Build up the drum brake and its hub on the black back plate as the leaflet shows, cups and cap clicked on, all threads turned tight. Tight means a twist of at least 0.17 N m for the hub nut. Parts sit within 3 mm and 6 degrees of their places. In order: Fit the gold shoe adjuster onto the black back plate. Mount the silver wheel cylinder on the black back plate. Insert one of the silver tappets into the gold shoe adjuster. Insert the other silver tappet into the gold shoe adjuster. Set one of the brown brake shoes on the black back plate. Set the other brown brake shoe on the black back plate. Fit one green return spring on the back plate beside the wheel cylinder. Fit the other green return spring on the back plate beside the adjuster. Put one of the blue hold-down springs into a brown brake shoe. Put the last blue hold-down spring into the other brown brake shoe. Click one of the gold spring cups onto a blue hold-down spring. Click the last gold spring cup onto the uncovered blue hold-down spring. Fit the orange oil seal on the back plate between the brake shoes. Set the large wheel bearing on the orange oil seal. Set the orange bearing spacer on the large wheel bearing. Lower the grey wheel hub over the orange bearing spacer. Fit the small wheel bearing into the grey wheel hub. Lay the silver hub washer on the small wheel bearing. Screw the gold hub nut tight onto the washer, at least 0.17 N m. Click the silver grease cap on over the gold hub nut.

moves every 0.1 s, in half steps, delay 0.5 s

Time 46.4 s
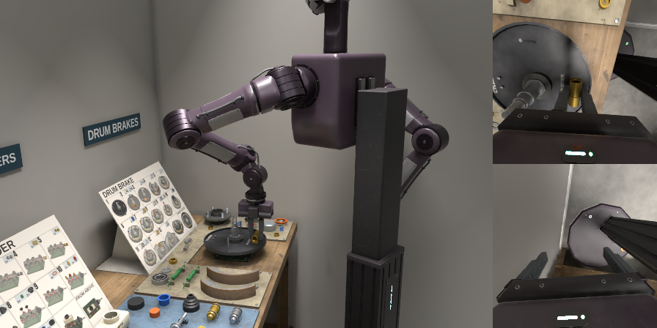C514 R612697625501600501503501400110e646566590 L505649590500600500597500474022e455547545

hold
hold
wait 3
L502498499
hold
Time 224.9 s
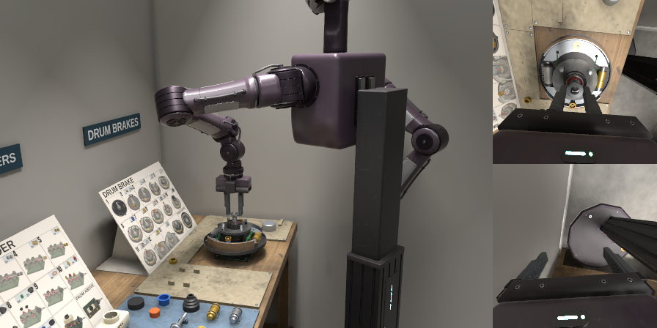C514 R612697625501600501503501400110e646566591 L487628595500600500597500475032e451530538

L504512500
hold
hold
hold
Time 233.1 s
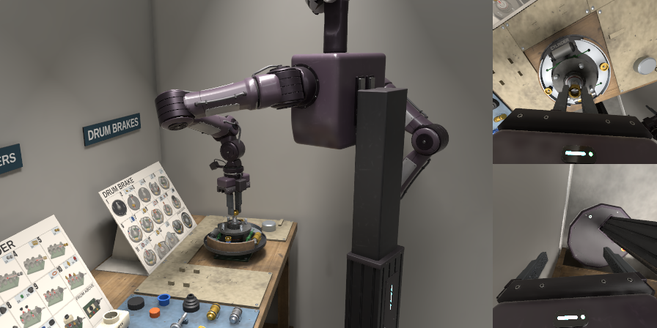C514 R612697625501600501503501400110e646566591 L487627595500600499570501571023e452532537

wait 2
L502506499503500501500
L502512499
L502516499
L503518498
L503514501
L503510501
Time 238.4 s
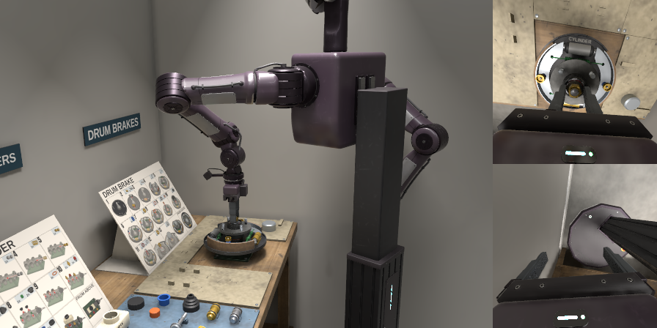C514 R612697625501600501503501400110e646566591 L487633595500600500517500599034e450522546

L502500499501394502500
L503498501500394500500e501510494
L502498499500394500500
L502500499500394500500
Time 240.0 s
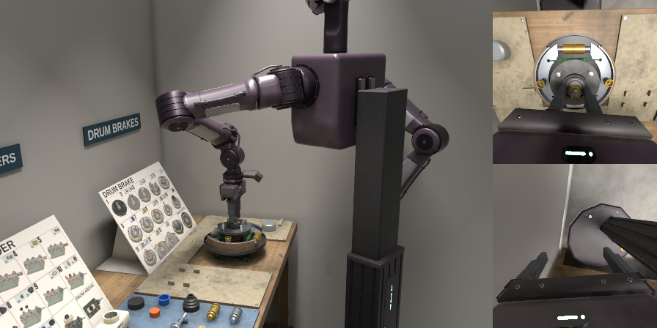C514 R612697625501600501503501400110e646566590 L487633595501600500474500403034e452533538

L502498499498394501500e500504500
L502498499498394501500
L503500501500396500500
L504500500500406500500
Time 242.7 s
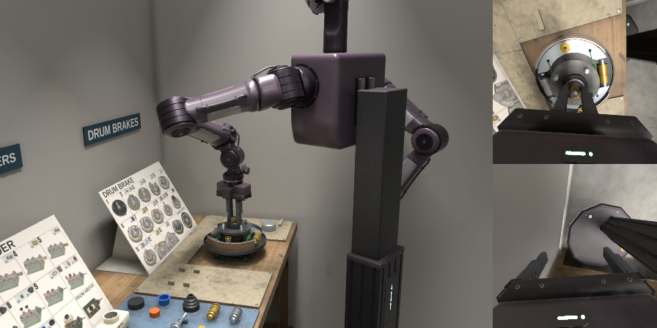C514 R612697625501600501503501400110e646566591 L487633595500600500570500429023e453536537

L502496499500606500500
L502496499500608500500e496486509
L503496501499608498500
L503496501499606498500
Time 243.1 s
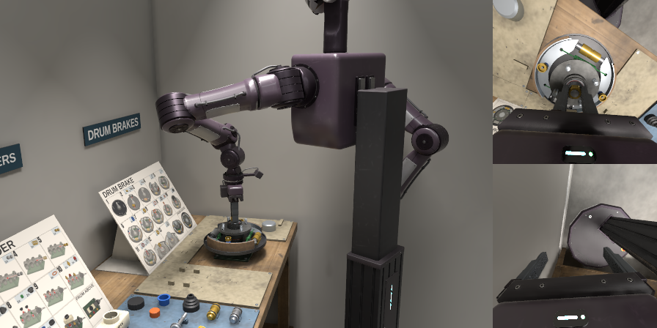C514 R612697625501600501503501400110e646566591 L487633595500600500505500400023e452534538

L503496501500606500500
L503496501500608500500e497484511
L503496501499608498500
L503496501500608500500
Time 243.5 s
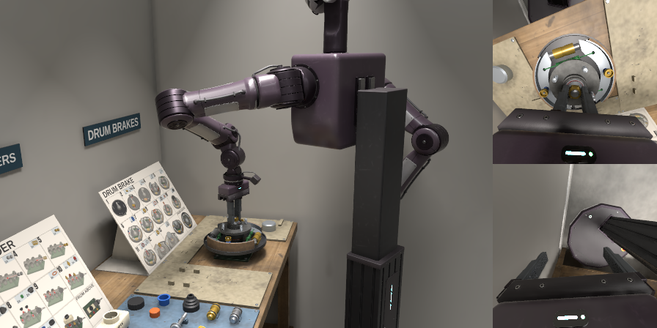C514 R612697625501600501503501400110e646566591 L487633595500600500430500428023e452532539

L503496501500606500500e497482511
L503496501500606500500
L503496501500608500500
L503496501500608500500
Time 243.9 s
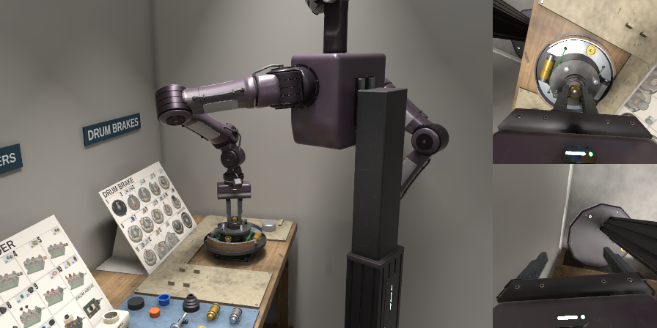C514 R612697625501600501503501400110e646566590 L487633595500600500400500502023e451529541

L503496501500606500500
L504496500500596500500e499480514
L504496500500580500511
L504496500500546500500
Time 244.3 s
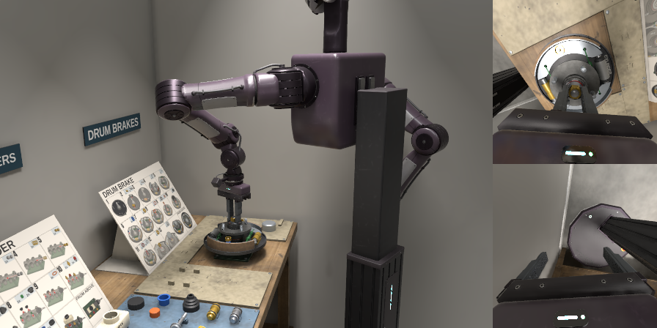C514 R612697625501600501503501400110e646566591 L487633595499600500442500581023e450525544

hold
L504496500500502500500
hold
hold
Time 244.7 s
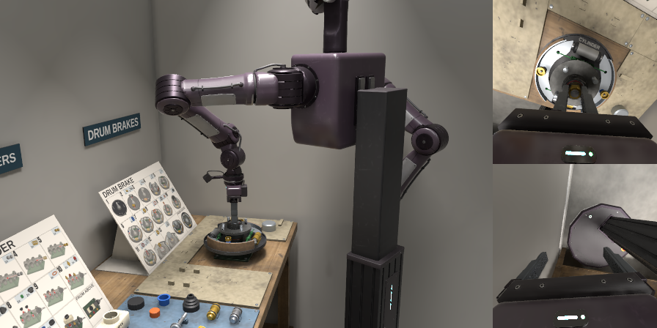C514 R612697625501600501503501400110e646566591 L487633595500600501510500599023e450522546

L499498498498496501500
L499500498498484501500
L502502499500468500500
L502500499500446500500
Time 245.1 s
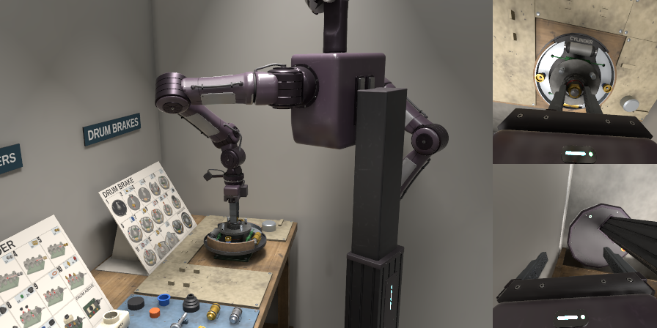C514 R612697625501600501503501400110e646566591 L488633595500600501517499599034e450522547

L502498499500426500500
L503500498500410500500
L503500501501400502500
L503498501501396502500
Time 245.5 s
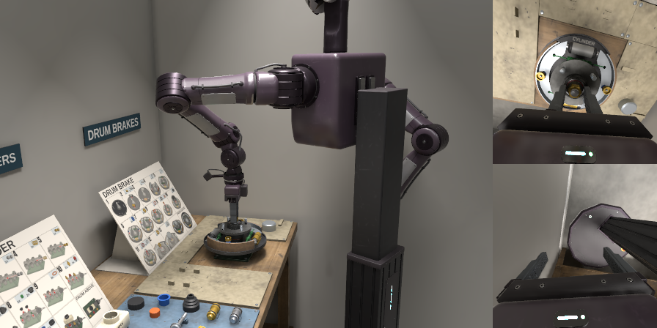C514 R612697625501600501503501400110e646566591 L487633595499600500504500600034e450522546

L503498498500394500500e501510490
L502500499500394500500
L502500499500394500500
L502498499500394500500
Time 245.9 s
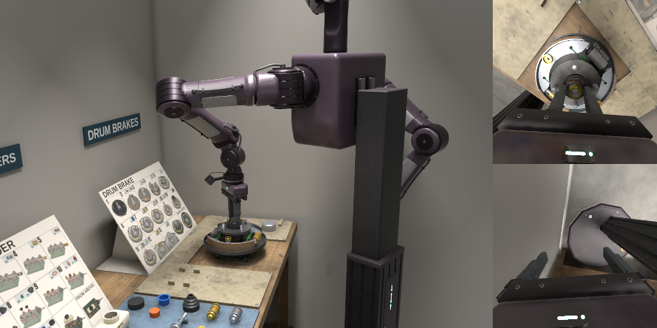C514 R612697625501600501503501400110e646566591 L487633595500600500450500587034e450525545

L503498501500394500500e501508494
L502500499498394501500
L503498501498394501500
L503498501501394502500
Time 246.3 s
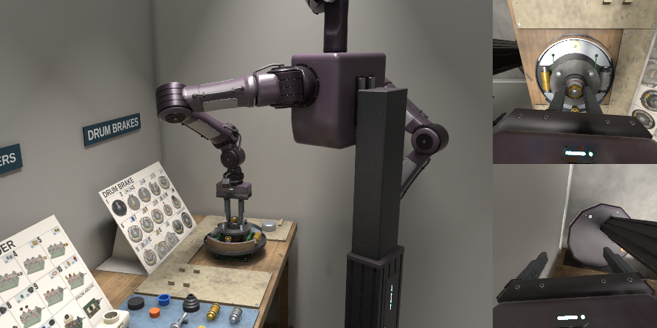C514 R612697625501600501503501400110e646566591 L487633595500600499403500524034e451528542

L502500499501394502500e503510489
L503500498500394500500
L503498501500394500500
L503498501500394500500e501504494
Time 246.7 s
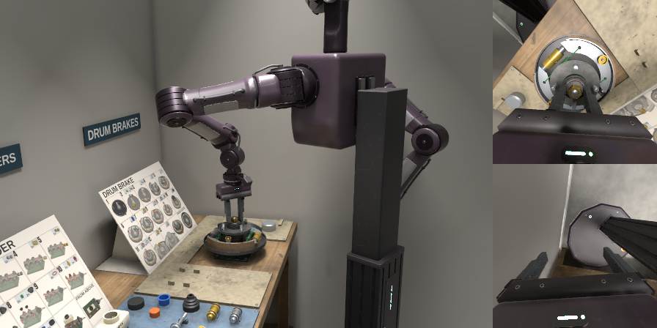C514 R612697625501600501503501400110e646566591 L487633595501600499416500445034e451530541

L502500499500394500500
L502500499500394500500
L502498499498394501500
L502498499498394501500
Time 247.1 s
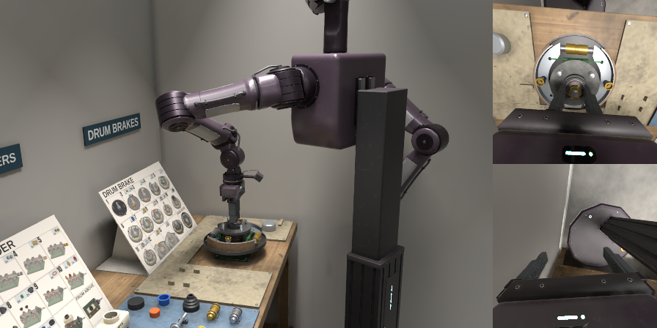C514 R612697625501600501503501400110e646566591 L488633595501600500492500400034e452534538

L503500501500394500500e502508496
L503500501500396500500
L503498501500396500500
L502498499500404500500
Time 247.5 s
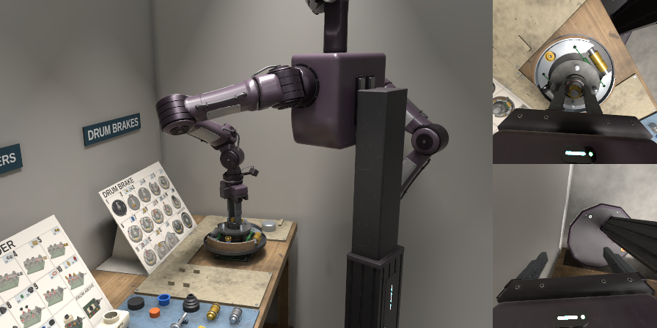C514 R612697625501600501503501400110e646566591 L487633595501600500567500426034e453536536

L503498498500422500500e501502497
L503498498500454500500
hold
hold
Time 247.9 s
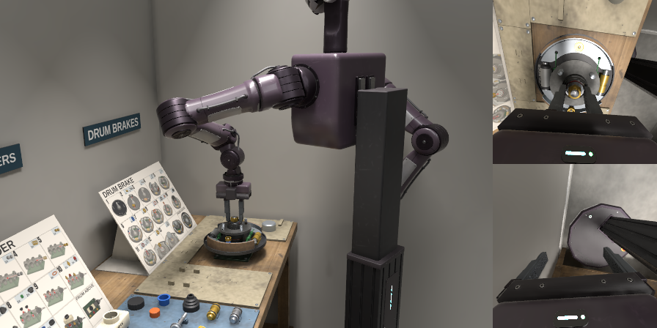C514 R612697625501600501503501400110e646566591 L487633595500600500599500488034e453537535

L502500499500500500479
hold
hold
hold
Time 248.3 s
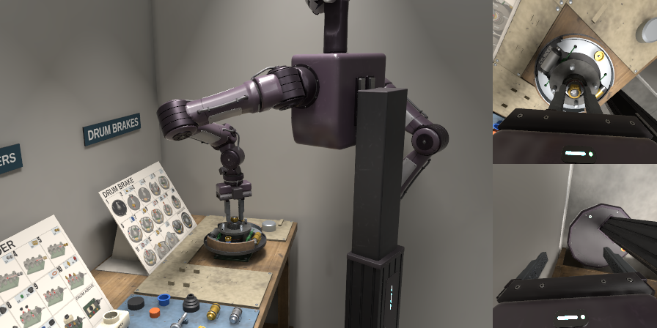C514 R612697625501600501503501400110e646566591 L487633595500600501594499535034e454538535

hold
hold
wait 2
L504498500500532500500
L504498500500568500500
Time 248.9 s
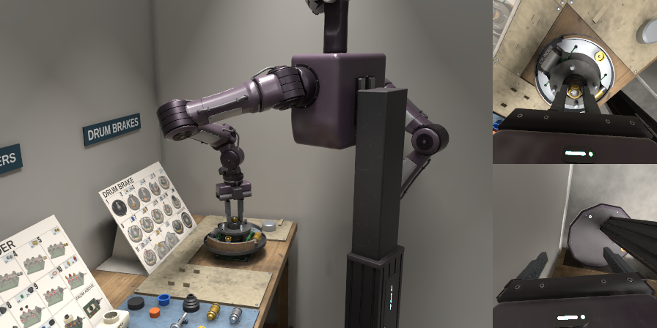C514 R612697625501600501503501400110e646566591 L487633595500600501594499535024e454538534

L504498500500586500500
L504498500501596502500
L504498500500600500500e495488508
L504498500500600500500
L504498500500600500500
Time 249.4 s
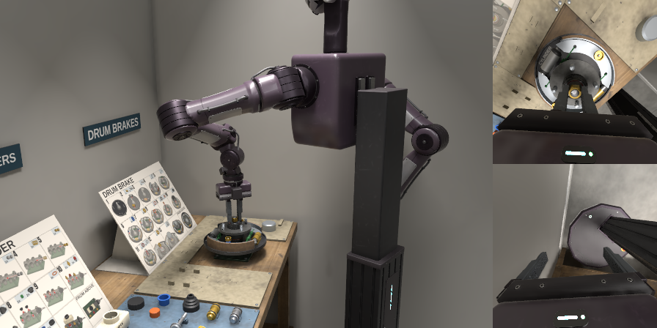C514 R612697625501600501503501400110e646566591 L487633595500600501597499526023e454538535

L504498500500602500500
L503498501500602500500e494486509
L503498501500600500500
L503498501500600500500
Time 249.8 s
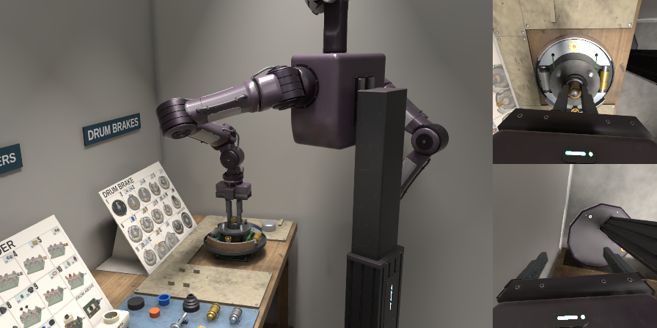C514 R612697625501600501503501400110e646566591 L487633595501600500590499457023e453537536

L503498501502602499500
L503498501502602499500e496484505
L503498501500600500500
L503498501500600500500
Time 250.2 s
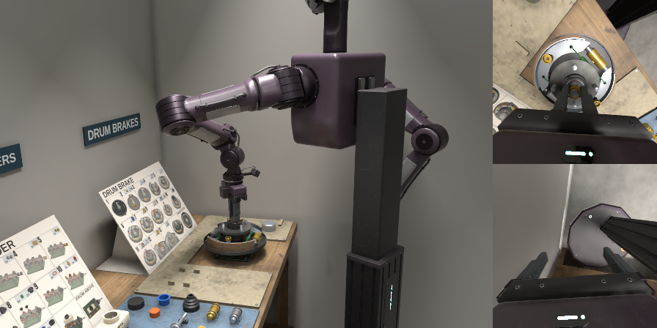C514 R612697625501600501503501400110e646566591 L487633595501600500534499406023e452535538

L503498501500600500500
L503496501500600500500
L503496501499600498500e497486511
L503496501499600498500
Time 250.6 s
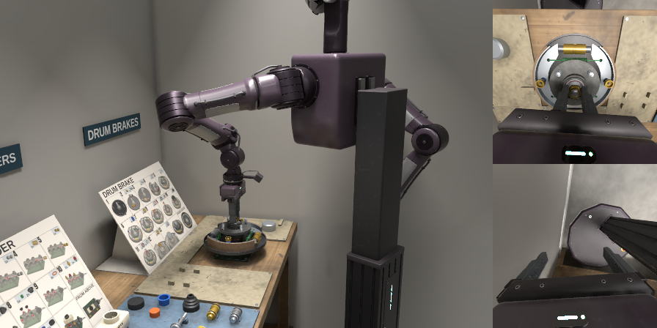C514 R612697625501600501503501400110e646566591 L487633595500600500458500409023e452532539

L503496501500602500500
L503496501500602500500
L503496501500600500500e497482511
L503496501500600500500
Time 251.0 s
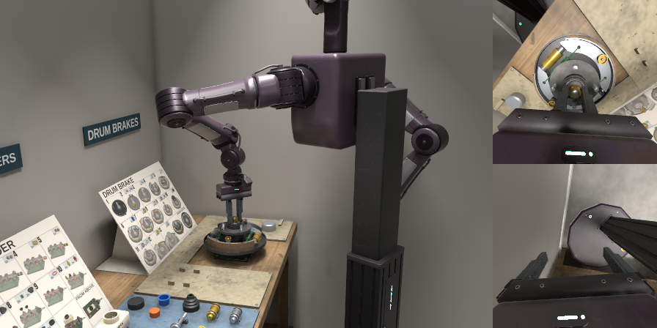C514 R612697625501600501503501400110e646566591 L487633595500600499404500473023e451530541

L503496501500602500500
L503496501500602500500
L503496501500600500500
L503496501500590500500e498480513
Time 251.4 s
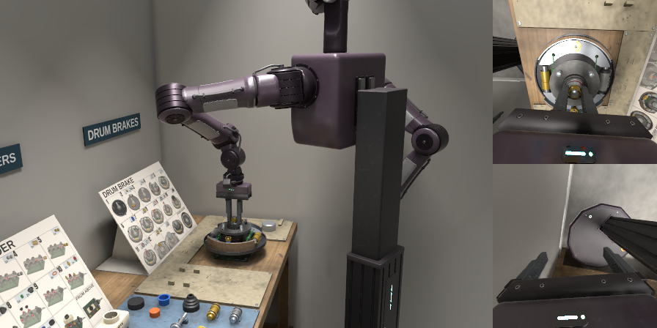C514 R612697625501600501503501400110e646566591 L487633595499600500413500549023e451527543

L503496501500574500511
L503496501500544500500
hold
hold
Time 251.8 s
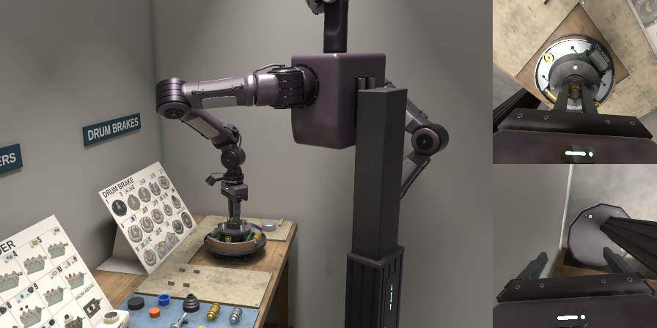C514 R612697625501600501503501400110e646566591 L487634595499600500463499593023e450525544

L502498496498496501500
L501500497498484501500
L502502499500468500500
L502502499500446500500
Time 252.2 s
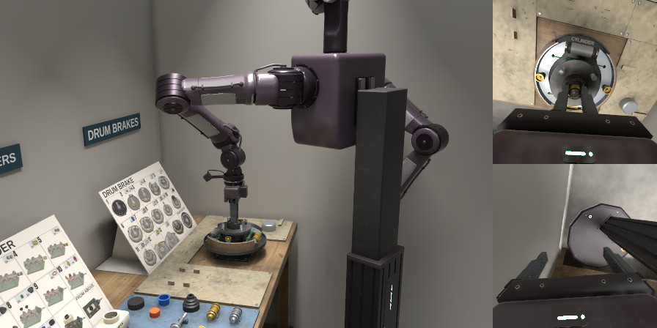C514 R612697625501600501503501400110e646566591 L487633595500600501517499599032e450522546

L502500499500428500500
L502498499500412500500
L503498498500400500500
L504500500500394500500e501514490
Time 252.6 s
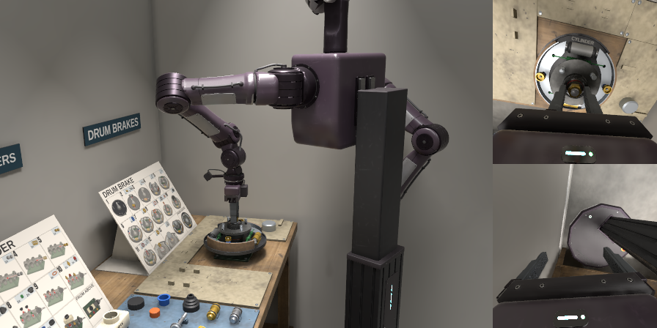C514 R612697625501600501503501400110e646566591 L487633595499600500508500600034e450523546

L502500499500394500500
L502498499501394502500
L502498499501394502500e503510493
L503500501500394500500
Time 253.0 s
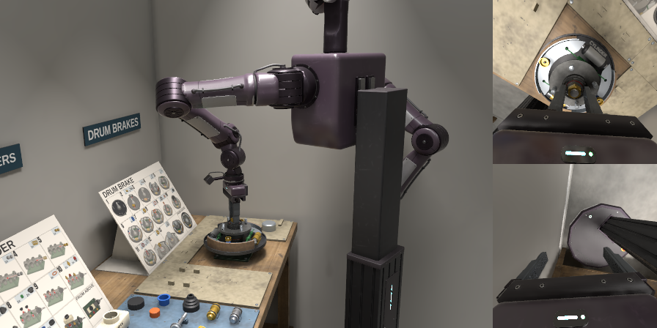C514 R612697625501600501503501400110e646566591 L487633595500600500460500592034e450525545

L503500501500394500500
L502498499500394500500
L502498499500394500500e502508492
L502500499500394500500
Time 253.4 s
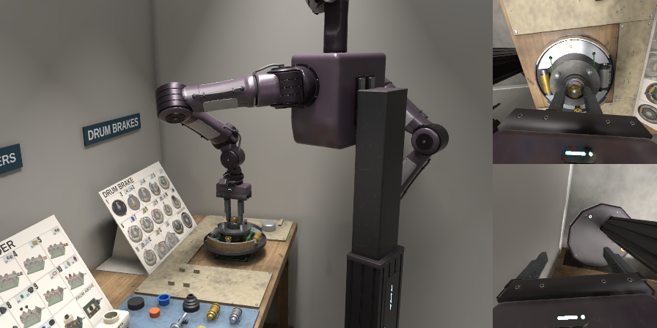C514 R612697625501600501503501400110e646566591 L487633595500600500406500533034e451528542

L503498501500394500500
L504498500498394501500
L503498501498396501500e501508497
L502500499500396500500
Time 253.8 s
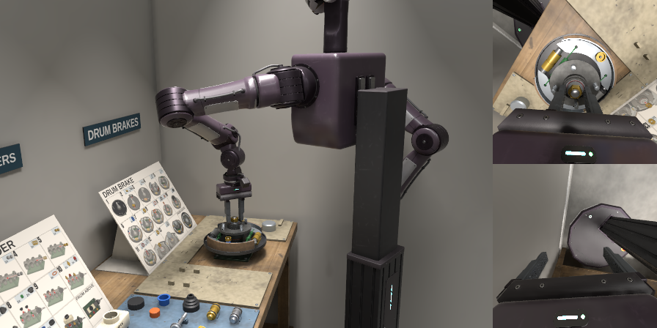C514 R612697625501600501503501400110e646566591 L487633595500600500411500454034e451531540

L502500499500394500500
L502498499500394500500
L502498499500394500500e503506493
L503500501500394500500
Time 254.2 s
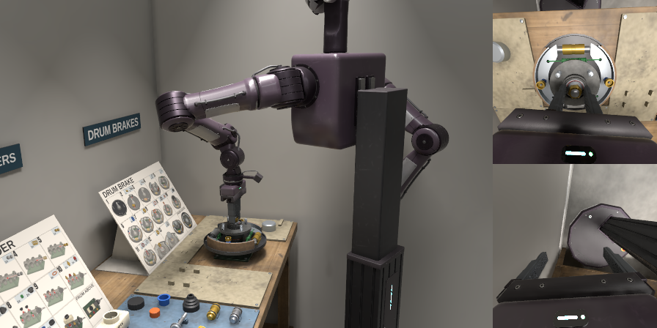C514 R612697625501600501503501400110e646566591 L488633595501600500473500404034e452534538

L503500501498394501500
L503498498498394501500
L503498501501396502500e502504499
L503498501500406500500
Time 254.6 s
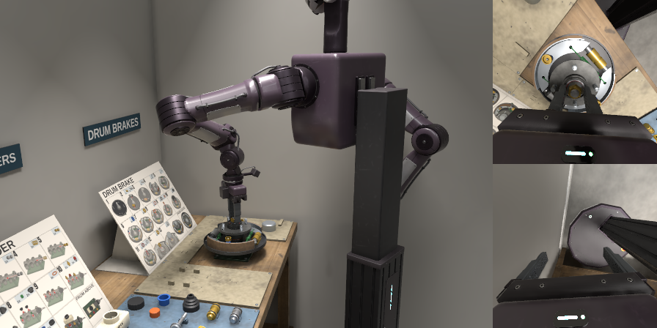C514 R612697625501600501503501400110e646566591 L487633595501600500559500420034e453536536

L503498501500422500500
L502500499500454500500
L503500498500484500500
L502498499
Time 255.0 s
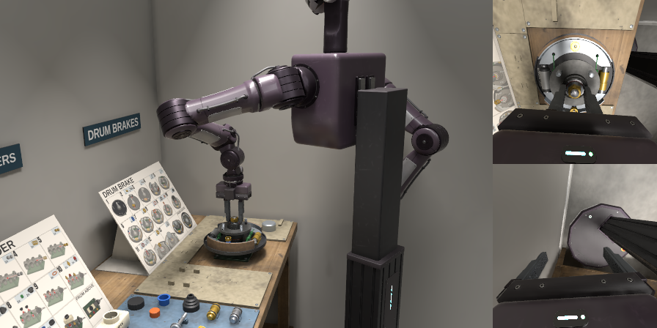C514 R612697625501600501503501400110e646566591 L487633595500600500598500478034e454538535

L502498499500500500479
hold
hold
hold
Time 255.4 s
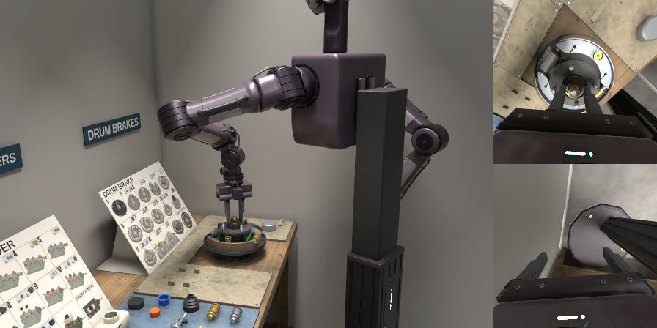C514 R612697625501600501503501400110e646566591 L487634595500600500594500534034e454539535

hold
hold
hold
hold
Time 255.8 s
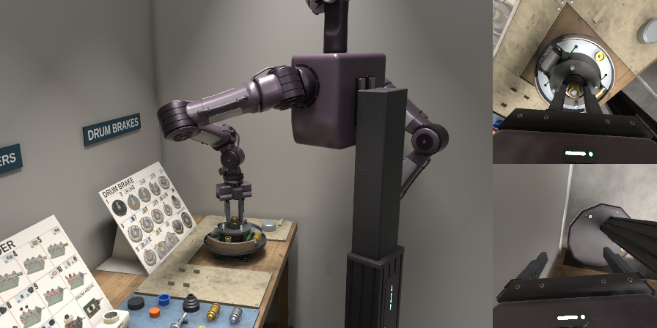C514 R612697625501600501503501400110e646566591 L487633595500600500593500535025e454539534

L504498500500534500500
L504498500500568500500
L504498500500586500500
L504498500500594500500e496490505
L504498500500598500500
L504498500500600500500
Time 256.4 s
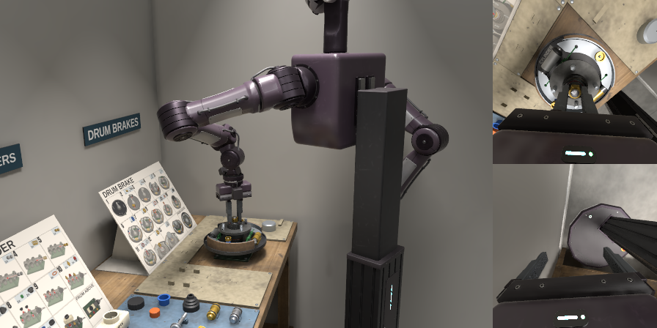C514 R612697625501600501503501400110e646566591 L487633595500600500595500532023e454539534

L504498500500602500500e495486510
L504498500500602500500
L504498500500602500500
L503498501500600500500
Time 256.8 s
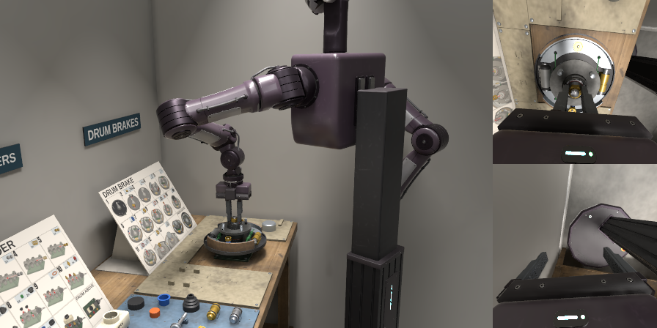C514 R612697625501600501503501400110e646566591 L487634595500600500594500466023e453538535

L503498501500600500500
L503498501500600500500e496488509
L503498501500600500500
L503498501500602500500
